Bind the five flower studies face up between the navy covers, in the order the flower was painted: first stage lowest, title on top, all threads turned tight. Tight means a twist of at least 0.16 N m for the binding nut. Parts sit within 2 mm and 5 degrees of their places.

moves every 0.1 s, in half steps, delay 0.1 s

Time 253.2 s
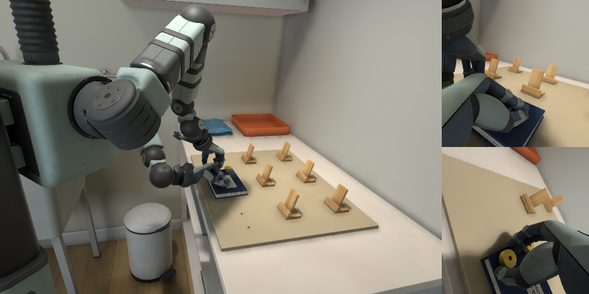C523 R494608458500600500569500573032t513517604i520562605m505561605r492534555e486495421 L506606431587546484471523407000t511466604i518460605m503459605r491461600e427549464

R500498500500452500500 Li500499500
R500500500500474500500
hold
hold
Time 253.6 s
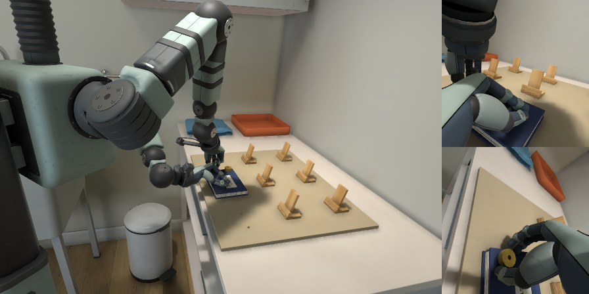C523 R495608458500600500537500593032t513517604i520562605m505561605r492534555e494493414 L506606431587546484471523407000t511466604i518460605m503459605r491461600e427549464

R498500498m500499500
Rt500504500i500496500m500496500
Rm500496500
Ri500496500m500496500
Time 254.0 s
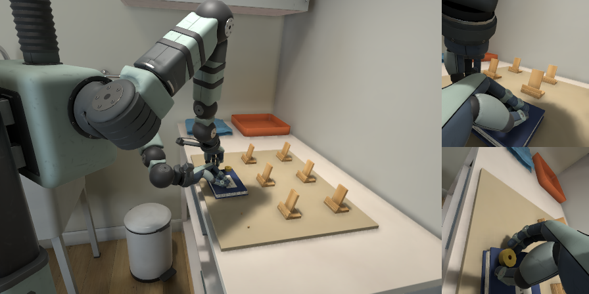C523 R494608458500600500537500593030t513518604i520561605m505560605r492534555e494493414 L506606431587546484471523407000t511466604i518460605m503459605r491461600e427549464

Rt500503500i500496500m500496500
Rt499503500i500496500m500496500
Rt499503500i500496500m501500500 Li501498500
Rt500504500i500496500m500501500
Rt500499500i500496500
Rt501512496i499495498m500492497r500500499 Li500498500
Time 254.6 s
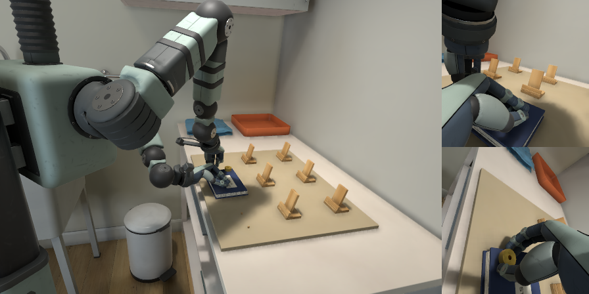C523 R494608458500600500537500593020t513523605i520554605m505557605r492534555e494493414 L506606431587546484471523407000t511466604i519460605m503459605r491461600e427549464

R500502500500504500500t503525490i498489496m500486495r500500498 Li500498500
R500502500500510500500t502523491m500488495 Li500498500
R500500500500518500500t502523491r500500498
R498500500500526500500t503526489i498488495m499486494r500500498
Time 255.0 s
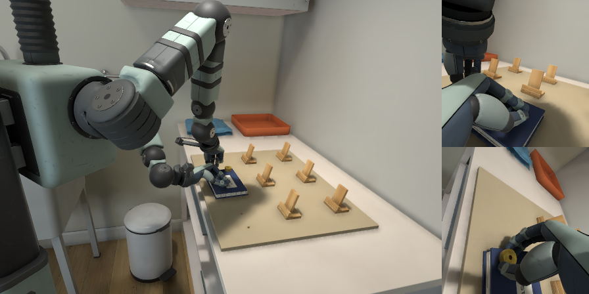C523 R494608458500600500542500591016t512525604i520553605m506555605r492534553e492493415 L506606431587546484471523407000t511466604i518460605m503459605r491461600e427549464

R498500500500530500500t504529487i497486495m498484493r500500498
R500500500500530500500t506532484i497485494m498482492r500500498
R500500500500530500500t508533483m498481491r500500498
R500500502500530500500i497485494m500481491r500500498
